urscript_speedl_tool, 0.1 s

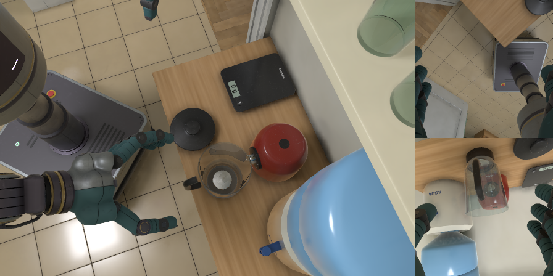R -116 822 141, 71 67 20, -16 -12 98, 172, tips 0 -101 232, 37 99 234, 0 99 234, -37 99 234. L -87 673 632, 0 100 0, -44 0 -90, 202, tips 0 120 232, 37 -117 234, 0 -117 234, -37 -117 234. Camera 1063, 0 96 29, 100 0 0

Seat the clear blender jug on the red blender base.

speedl(in_tool([0.068, -0.008, 0.127, -0.05, -0.71, -0.35]), a=5) # right
rq_move(37) # right
set_thumb([0.000, 0.000, 0.000]) # right
set_index([0.000, 0.000, 0.000]) # right
set_middle([0.000, 0.000, 0.000]) # right
set_ring([0.000, 0.000, 0.000]) # right
speedl(in_tool([0.000, 0.001, 0.000, 0.00, 0.00, 0.00]), a=5) # left
rq_move(0) # left
set_thumb([0.000, 0.000, 0.000]) # left
set_index([0.000, 0.000, 0.000]) # left
set_middle([0.000, 0.000, 0.000]) # left
set_ring([0.000, 0.000, 0.000]) # left
